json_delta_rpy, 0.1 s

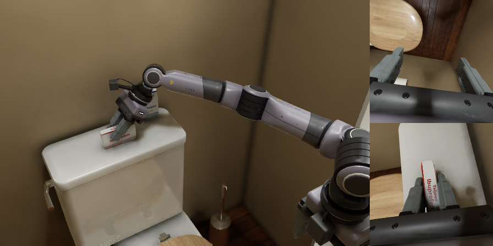R 526 -703 47, 67 0 -74, 0 -100 1, 25. L 401 -43 246, 0 0 -100, 0 100 0, 94. Camera 774 152 835, -37 -66 -65, -87 49 0

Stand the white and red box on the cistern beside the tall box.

{"right": {"position": {"x": 0.2, "y": 0.0, "z": 4.6}, "grip": 0.21}}
